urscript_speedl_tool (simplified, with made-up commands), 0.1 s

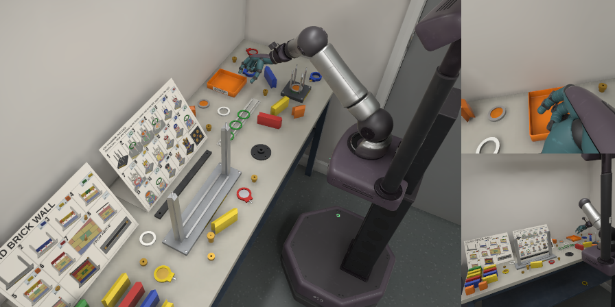R 75 1128 1418, -55 72 -42, -63 -2 78, 42, tips 15 7 124, 15 86 125, 6 43 74, -10 41 66, -21 39 60. Base. Camera 1258, 0 76 65, 100 0 0

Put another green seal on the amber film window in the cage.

speedl(in_tool([0.069, -0.099, 0.126, 0.51, 0.02, -0.51]), a=5)
rq_move(142)
set_thumb([0.000, 0.000, 0.000])
set_index([0.000, 0.000, 0.000])
set_middle([0.000, 0.000, 0.000])
set_ring([0.000, 0.000, 0.000])
set_little([0.000, 0.000, 0.000])
set_base([0.000, 0.000, 0.00])
